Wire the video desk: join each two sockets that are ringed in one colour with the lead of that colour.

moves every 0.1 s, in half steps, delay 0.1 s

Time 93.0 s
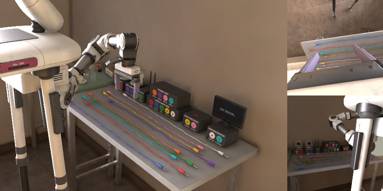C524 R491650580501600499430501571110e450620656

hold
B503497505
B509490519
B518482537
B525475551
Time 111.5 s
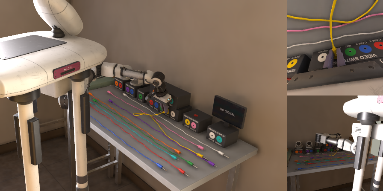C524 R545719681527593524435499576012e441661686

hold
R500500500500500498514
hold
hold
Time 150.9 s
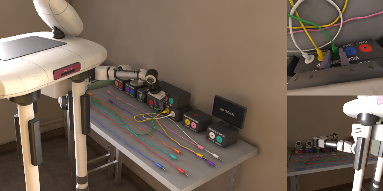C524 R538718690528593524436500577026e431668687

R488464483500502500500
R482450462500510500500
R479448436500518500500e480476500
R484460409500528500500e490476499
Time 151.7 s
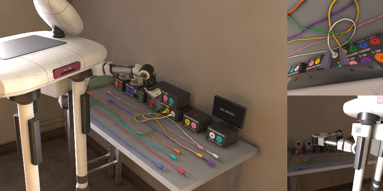C524 R534705664534593515458501591026e429662687

R525502381500538500500e562500495
R525504381498538500500e566500493
R525504381498538500500
R525502381500538500500
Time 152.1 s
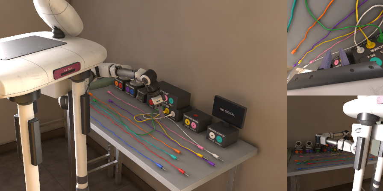C524 R539706638537593505486500599026e442662685

R525502381500538500500
R523502381498536500500e585500470
R523504381498536498500e585496464
R523504383500538498500
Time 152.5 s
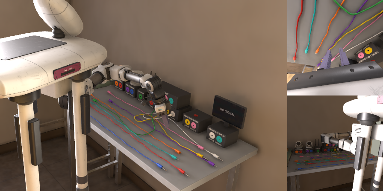C524 R544706611537593494514501599026e460662680

R525502383500538500500
R525502383500536500500
R523504381498536500500e582500441
R521506381498538498500
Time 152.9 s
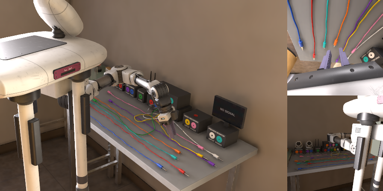C524 R550707582534593483544500590026e484662667

R521508385500538498500
R521518395500536500500
R518530409498532500500e552516442
R512536430498526498500
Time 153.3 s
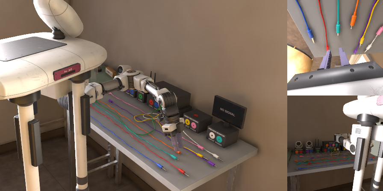C524 R554710558527593475567501574026e498665653

R509536451500522498500
R505530469500516500500
R504520481500508500500
R501510490
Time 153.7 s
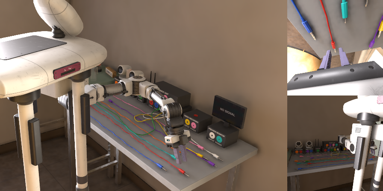C524 R556717549524593471576500565026e502668648

hold
hold
R500500502
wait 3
R500508500498502500500
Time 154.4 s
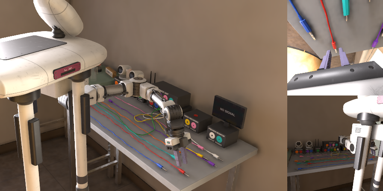C524 R556718548524593471577500564026e503669647

R502518498
R502530498500502500500
R500536498500502500500
R500528498500502500500
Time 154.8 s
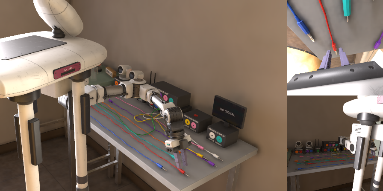C524 R557722547523592470578501563026e503671647

R500518500
R500508500
hold
hold
